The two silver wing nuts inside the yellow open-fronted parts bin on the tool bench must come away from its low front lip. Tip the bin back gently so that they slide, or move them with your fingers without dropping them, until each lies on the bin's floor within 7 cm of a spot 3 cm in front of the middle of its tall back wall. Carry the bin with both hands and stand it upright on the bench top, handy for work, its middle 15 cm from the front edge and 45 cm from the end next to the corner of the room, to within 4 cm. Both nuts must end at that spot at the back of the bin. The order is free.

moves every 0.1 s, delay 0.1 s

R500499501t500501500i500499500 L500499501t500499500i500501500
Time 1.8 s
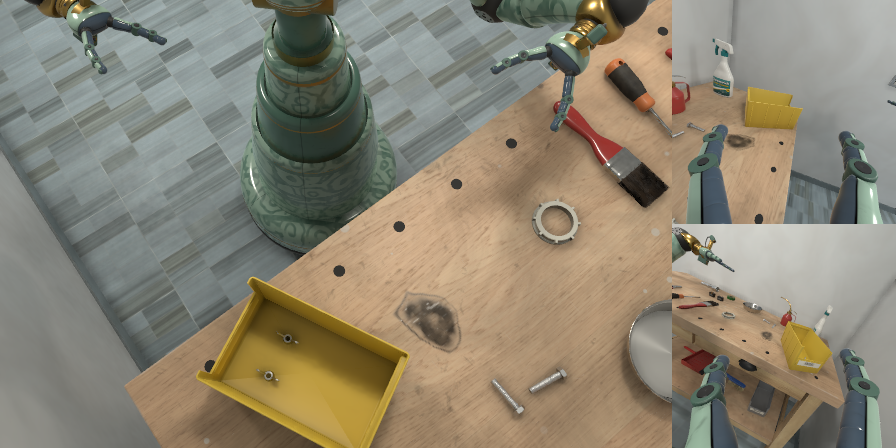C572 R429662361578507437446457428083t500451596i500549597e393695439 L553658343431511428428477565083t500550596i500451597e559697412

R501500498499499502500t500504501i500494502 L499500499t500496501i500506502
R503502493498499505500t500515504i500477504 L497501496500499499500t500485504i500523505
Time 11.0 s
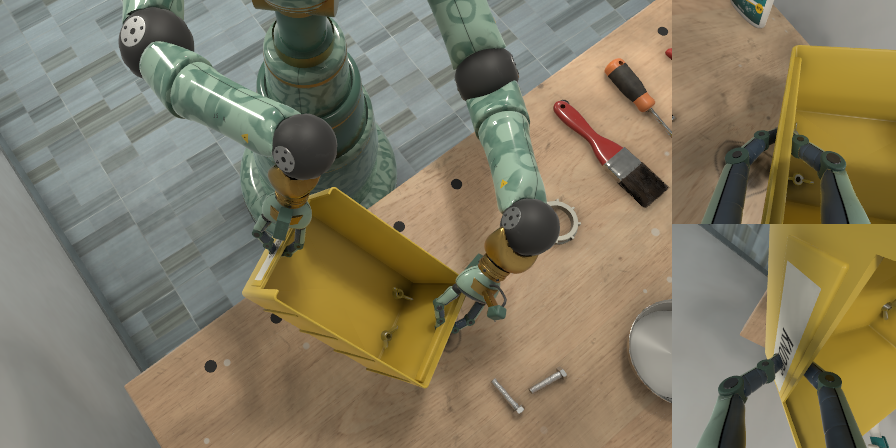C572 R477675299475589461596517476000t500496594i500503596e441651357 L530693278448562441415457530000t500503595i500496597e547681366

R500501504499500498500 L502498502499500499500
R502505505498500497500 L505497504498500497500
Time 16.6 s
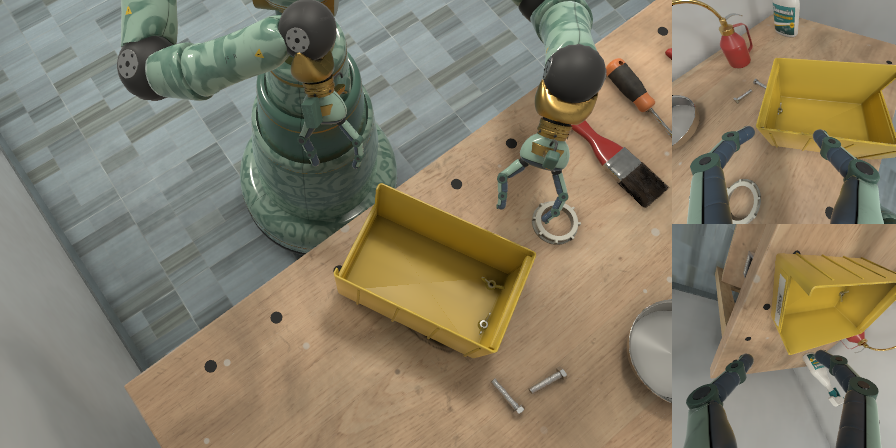C572 R495677330517579441591464479048t500470596i500530597e432672363 L555677313479564426406509534046t500529597i500472597e572681400

hold
hold
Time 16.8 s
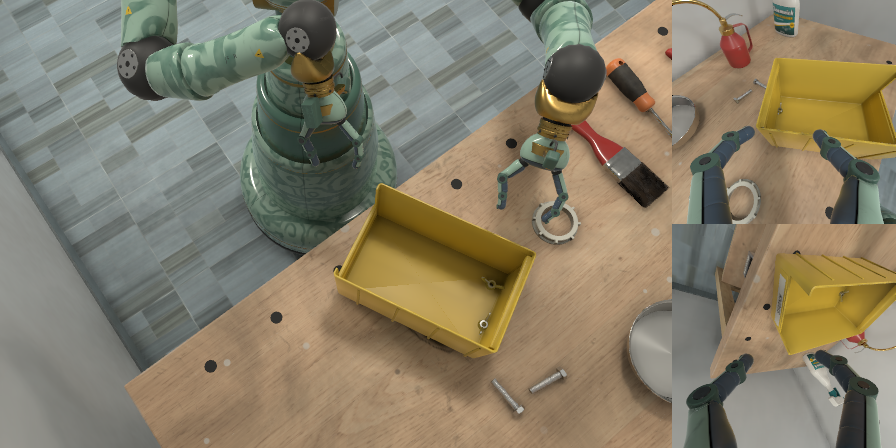C572 R495677330517579441591464479048t500470596i500530597e432672363 L555677313479564426406509534046t500529597i500472597e572681400

hold
hold
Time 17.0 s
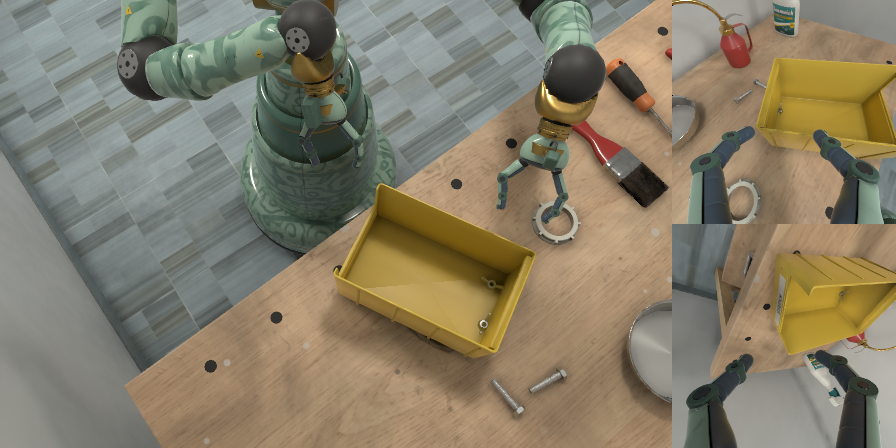C572 R495677330517579441591464479048t500470596i500530597e432672363 L555677313479564426406509534046t500529597i500472597e572681400

done
